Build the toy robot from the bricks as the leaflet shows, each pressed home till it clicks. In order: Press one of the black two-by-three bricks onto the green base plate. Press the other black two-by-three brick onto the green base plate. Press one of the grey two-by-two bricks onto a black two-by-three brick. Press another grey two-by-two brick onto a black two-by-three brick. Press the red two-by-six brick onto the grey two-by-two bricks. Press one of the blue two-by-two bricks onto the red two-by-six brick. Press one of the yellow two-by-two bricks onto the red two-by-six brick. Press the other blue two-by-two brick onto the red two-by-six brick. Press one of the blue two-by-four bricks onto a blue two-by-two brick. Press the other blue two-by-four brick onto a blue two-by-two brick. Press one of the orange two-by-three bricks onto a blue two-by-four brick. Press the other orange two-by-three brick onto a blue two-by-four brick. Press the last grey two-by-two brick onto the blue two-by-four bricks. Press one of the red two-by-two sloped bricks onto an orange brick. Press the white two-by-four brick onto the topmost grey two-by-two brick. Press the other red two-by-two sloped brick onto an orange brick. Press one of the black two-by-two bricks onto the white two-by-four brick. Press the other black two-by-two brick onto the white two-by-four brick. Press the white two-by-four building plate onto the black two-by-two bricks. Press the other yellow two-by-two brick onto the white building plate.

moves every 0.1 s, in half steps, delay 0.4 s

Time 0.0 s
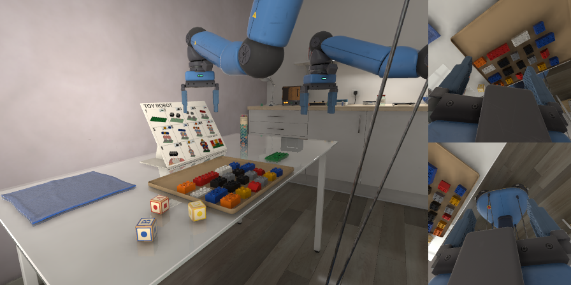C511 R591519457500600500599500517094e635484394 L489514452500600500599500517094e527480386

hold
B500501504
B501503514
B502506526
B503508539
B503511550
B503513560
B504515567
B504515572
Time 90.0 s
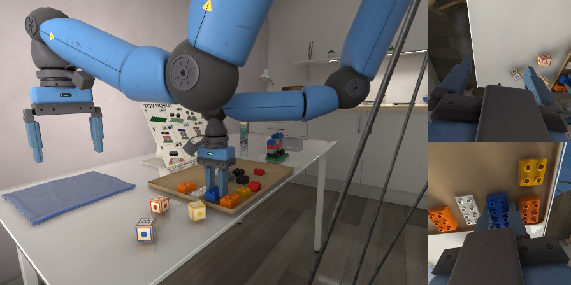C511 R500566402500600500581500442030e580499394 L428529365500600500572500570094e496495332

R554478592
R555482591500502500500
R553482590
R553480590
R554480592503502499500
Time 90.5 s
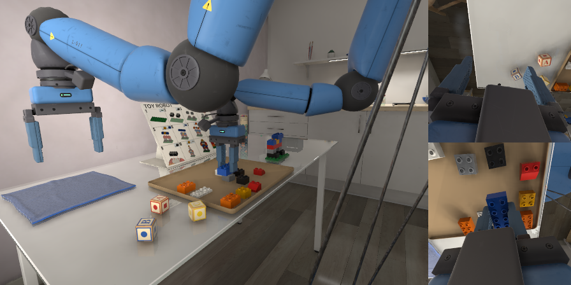C511 R511555419500600500581500441030e586501396 L428529365500600500572500570094e496495332

R554480592
R554480592501502498500
R554480592
R554480592501502498500
R555480591
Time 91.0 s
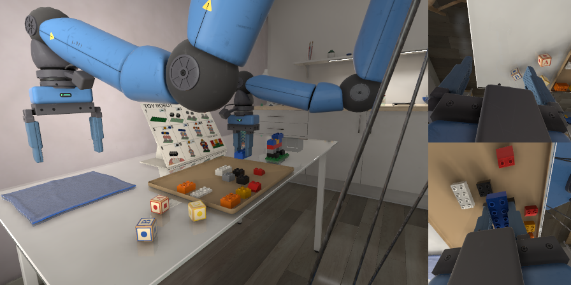C511 R527549446499600500580500440030e592502401 L428529365500600500572500570094e496495332

R553480590
R553480590500502500500
R554480592
R554482592
R553484590503502499500
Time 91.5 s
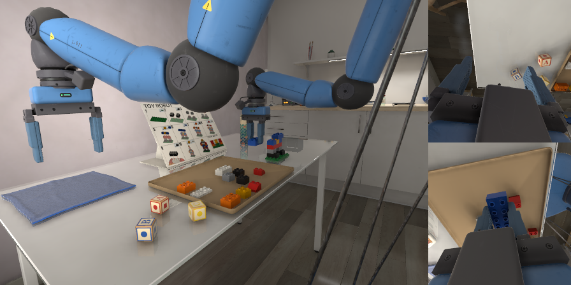C511 R540544469500600499579500439030e592500408 L428529365500600500572500570094e496495332

R553486590
R552494587
R547502580500502500500
R534512557
R520518535
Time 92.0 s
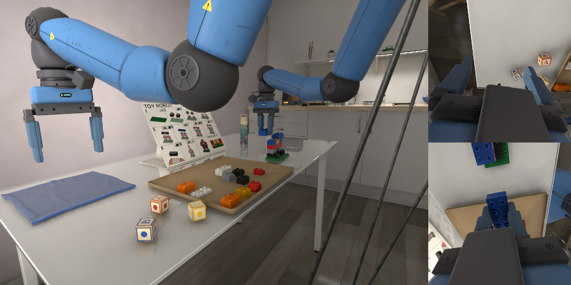C511 R555540494499600500578500438030e591496422 L428529365500600500572500570094e496495332

R510514516
hold
hold
hold
hold
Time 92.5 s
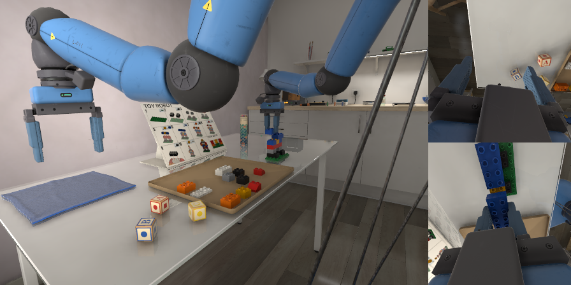C511 R565542510499600499578500437030e592490435 L428529365500600500572500570094e496495332

hold
R501512498
R501524498
R502526501
R504522502
R502518501
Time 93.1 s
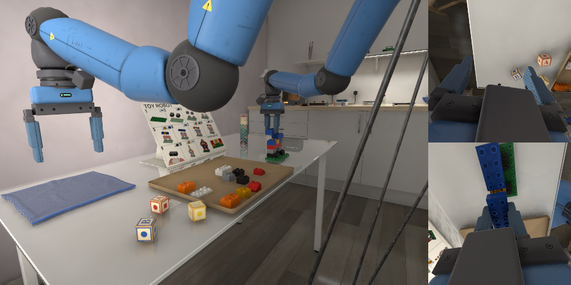C511 R565543510499600500578500437030e592491435 L428529365500600500572500570094e496495332

R500514500
R500514500
R501520498
R501522498
R502526496498500499500
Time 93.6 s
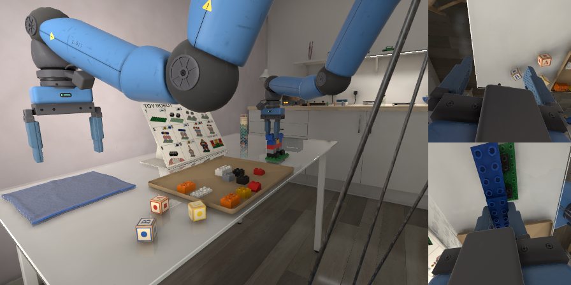C511 R565549510499600500578500437030e592491435 L428529365500600500572500570094e496495332

R501514498
R501504498
R501502498
hold
hold
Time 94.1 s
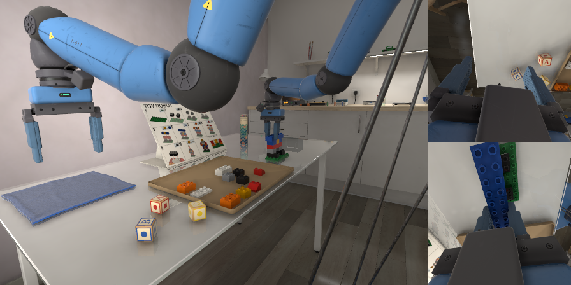C511 R565550510500600501578501437030e592490435 L428529364500600500572500570094e496495332

R501502498500500500511
hold
R501502498
hold
R500496500
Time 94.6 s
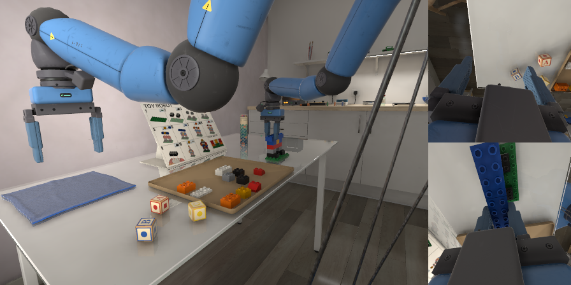C511 R565550510500600500578500437030e592491435 L428529365500600500572500570094e496495332

R498478499
R494462495
R473458473
R452464449
R436480432
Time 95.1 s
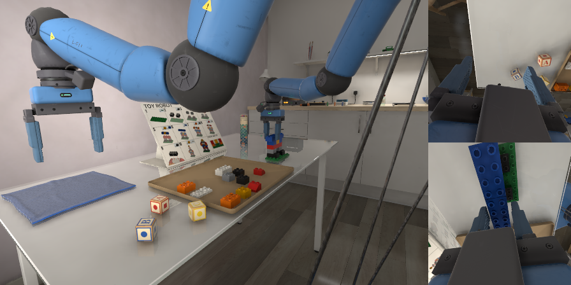C511 R565549510500600500578500437041e592491435 L428529365500600500572500570094e496495332

R429496424498498499500
R427506423
R427512423
R429516424
R429516424
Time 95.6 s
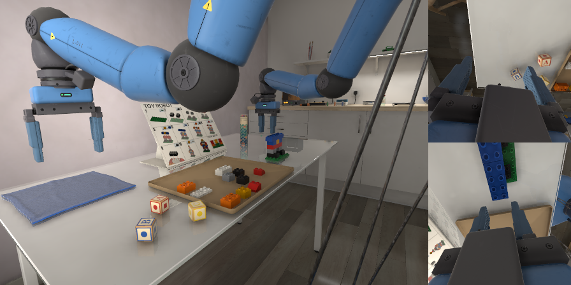C511 R556541500500600500578500437041e590494428 L428529365500600500572500570094e496495332

R429516424
R427516423
R427516423499498502500
R429516424
R429516424
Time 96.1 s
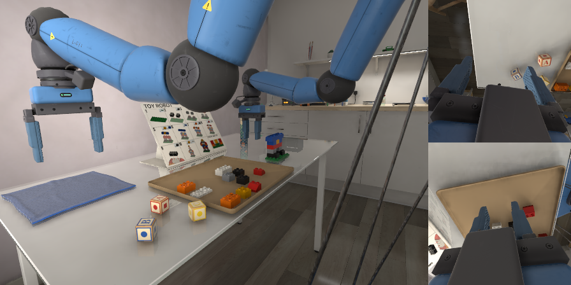C511 R534545477501600500578499438041e585497416 L428529365500600500572500570094e496495332

R428516425
R429516424
R427514423
R429514424
R428516425500498500500
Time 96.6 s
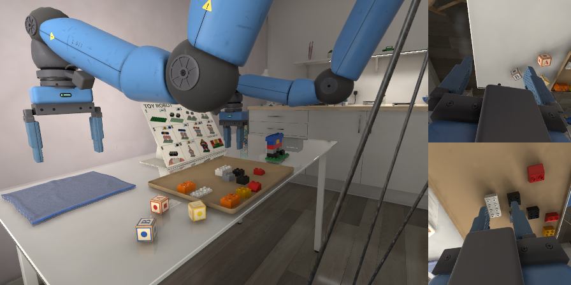C511 R516549458500600500579500438041e580497411 L428529365500600500572500570094e496495332

R428516425
R429516424
R433520428
R439524435
R457528456
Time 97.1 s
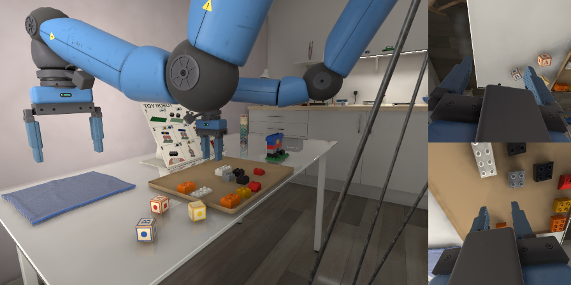C511 R496553437501600500579499439041e569494407 L428529365500600500572500570094e496495332

R476528477
R491518491
hold
R502500501
hold
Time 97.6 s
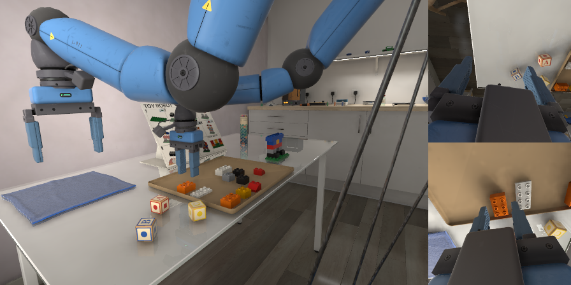C511 R479560419501600500579499439041e555486402 L428529365500600500572500570094e496495332

hold
hold
R500516500
R500530500
R499532502
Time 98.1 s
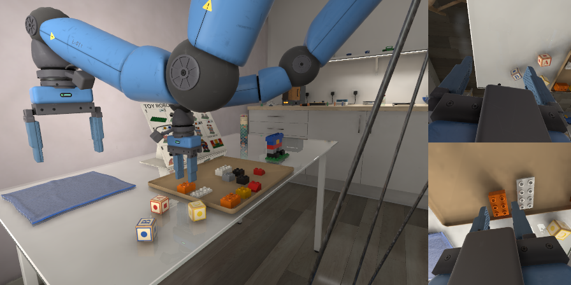C511 R478562418500600500579500439041e554485402 L428529365500600500572500570094e496495332

R500526500
R500514500
hold
hold
hold
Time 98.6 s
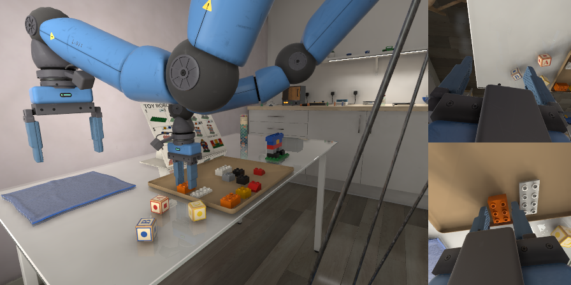C511 R477569418501600500579499439041e551483403 L428529365500600500572500570094e496495332

hold
R500500500500500500460
hold
hold
hold
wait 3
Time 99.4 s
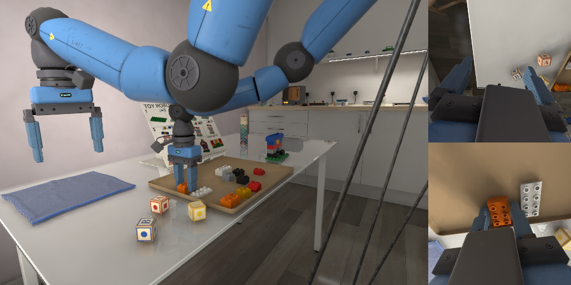C511 R477570418500600500579500439038e550482403 L428529365500600500572500570094e496495332

hold
R500480500
R504458502500498500500
R521448520500490500500
R540446540500480500500
R556458557500472500500
R568472570500470500500
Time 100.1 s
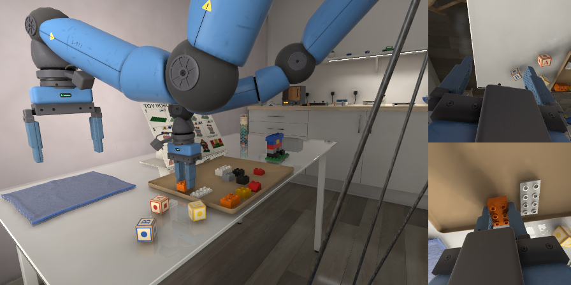C511 R478565418500600500580500439030e553484402 L428529365500600500572500570094e496495332

R574480575501468498500
R573480577501468498500
R571480576501470498500
R573482577501470498500
R574482575501468498500
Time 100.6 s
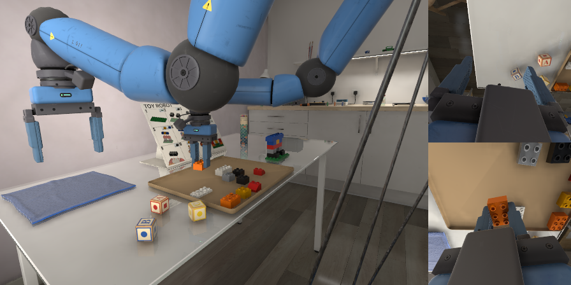C511 R493555434499600500592501461030e568493406 L428529365500600500572500570094e496495332

R572480575500468500500
R572480575500468500500
R573482577501470498500
R574482575501470498500
R570480574501468498500
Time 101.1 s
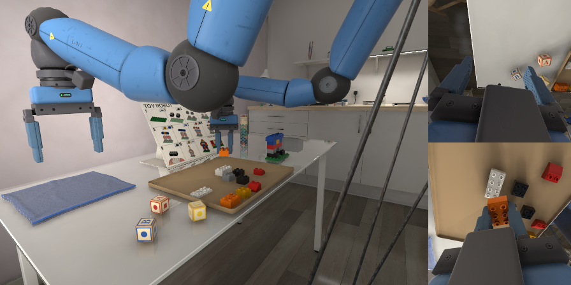C511 R513549455499600500599501490030e579497410 L428529365500600500572500570094e496495332

R570480574501468498500
R571480576501470498500
R572482575500470500500
R572482575500470500500
R571480576501468498500
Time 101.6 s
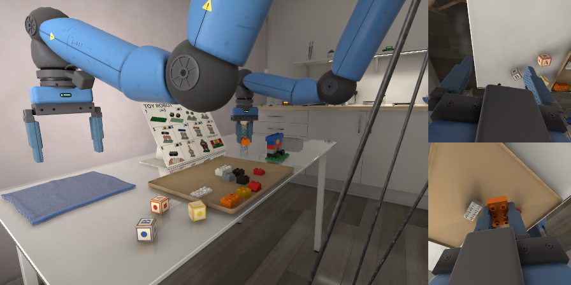C511 R532544475500600500598500520030e585497416 L428529365500600500572500570094e496495332

R571482576501468498500
R572486575500470500500
R572488575502470501500
R572490575503468499500
R572490575501468498500
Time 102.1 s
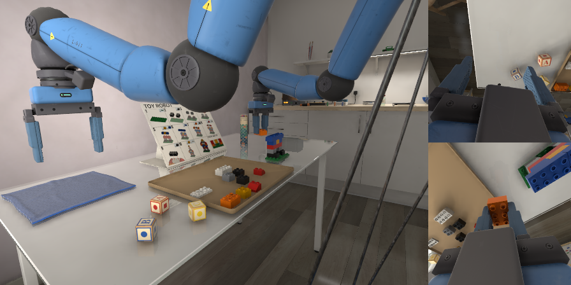C511 R552539496500600499588500548030e589494427 L428529365500600500572500570094e496495332

R569492573501470498500
R562496567502474501500
R545508548502482501500
R528516530501488498500
R513510513501494498500
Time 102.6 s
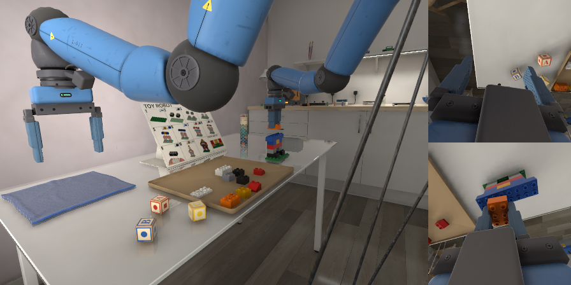C511 R572537517500600499570500571030e594487441 L428529365500600500572500570094e496495332

hold
hold
hold
hold
hold
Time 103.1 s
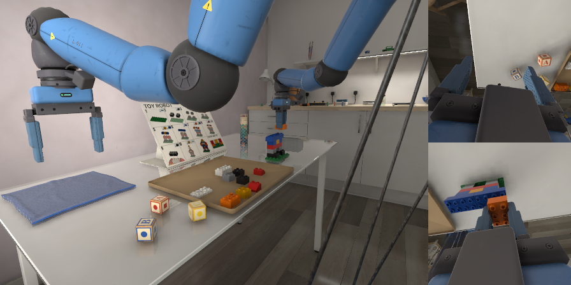C511 R579539524500600500563500578030e596484446 L428529365500600500572500570094e496495332

R500510500
R500520500
R500520500
R500516500
R500514500
R501514498
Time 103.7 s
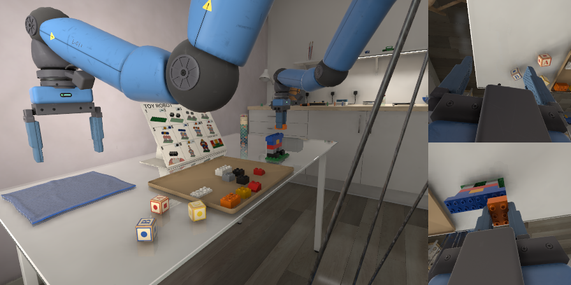C511 R579540524500600500563500578030e596484446 L428529365500600500572500570094e496495332

R500512500
R501514498
R501520498
R501522498
R501510498
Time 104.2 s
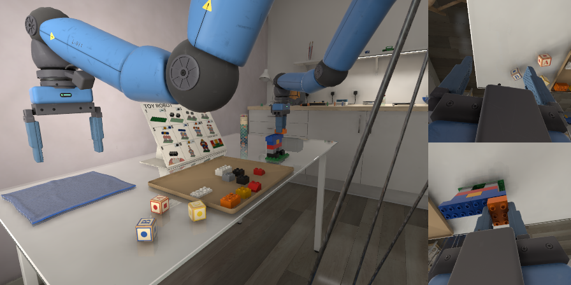C511 R579544524500600500563500578030e596484446 L428529365500600500572500570094e496495332

R501504498
R501502498
hold
hold
R501502498500500500511
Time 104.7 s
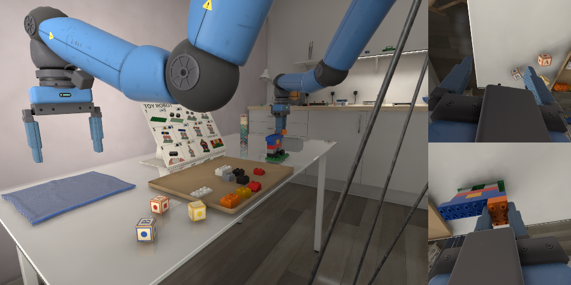C511 R579545524500600501563500578030e596484446 L428529365500600500572500570094e496495332

hold
hold
R500500500
R500496500
R499478497500502500500
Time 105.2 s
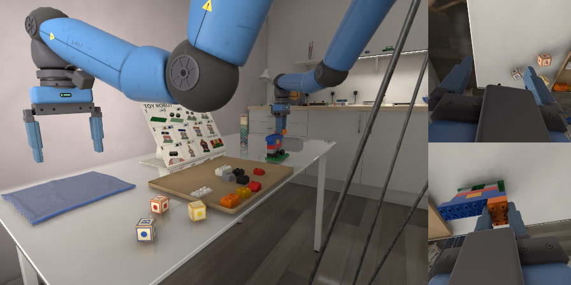C511 R579545524500600501563500578030e596484446 L428529365500600500572500570094e496495332

R496462491500504500500
R481460466500512500500
R466466438500522500500
R457478418500528500500
R452490409498532499500
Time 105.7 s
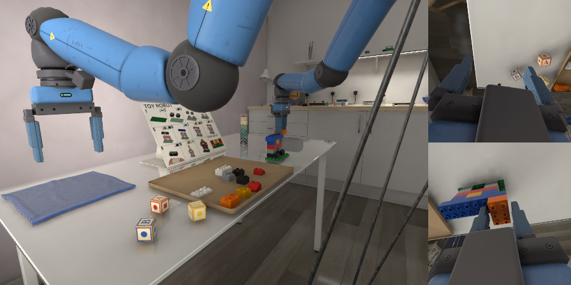C511 R579542524500600500564500577041e596485445 L428529365500600500572500570094e496495332

R450498403497532501500
R450500403499530502500
R449504405500530500500
R449508405498532499500
R451514406497532501500
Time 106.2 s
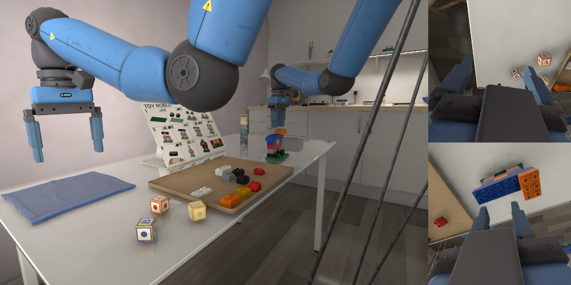C511 R570536507500600501578499563041e594493432 L428529365500600500572500570094e496495332

R450518408499530502500
R450520408499530502500
R451520406499530502500
R451520406498530499500
R450522408498530499500
